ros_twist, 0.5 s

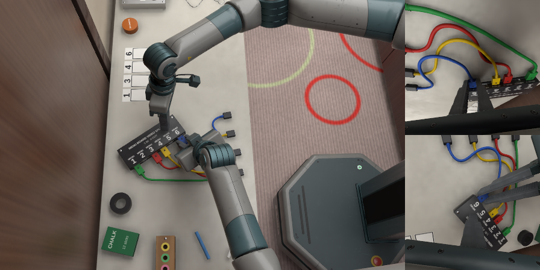R 743 -183 41, 5 26 -96, 17 95 27, 0. L 686 -139 23, 33 -47 -81, 82 57 0, 19. Camera 648 242 1073, -2 -36 -93, -100 2 1

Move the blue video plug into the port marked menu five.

right_twist: {linear: {x: -0.001, y: 0.008, z: 0.001}, angular: {x: 0.00, y: 0.00, z: -0.01}}
right_gripper: {position: 0.000}
left_twist: {linear: {x: -0.009, y: 0.015, z: -0.001}, angular: {x: 0.00, y: 0.00, z: 0.00}}
left_gripper: {position: 0.000}
